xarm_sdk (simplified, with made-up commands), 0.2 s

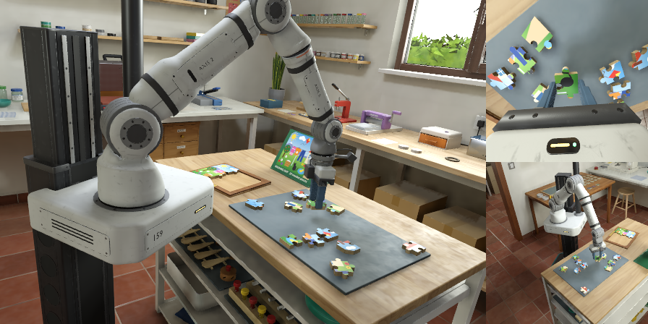R 370 444 68, 1 0 -100, 60 -80 0, 43. Base. Camera 617 -569 507, -42 85 -31, 88 47 8
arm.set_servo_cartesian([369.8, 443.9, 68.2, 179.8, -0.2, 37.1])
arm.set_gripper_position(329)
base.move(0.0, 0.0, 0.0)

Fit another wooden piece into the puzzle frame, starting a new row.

arm.set_servo_cartesian([302.8, 454.5, 68.3, 180.2, 0.3, 27.5])
arm.set_gripper_position(252)
base.move(0.1, 0.0, 0.0)
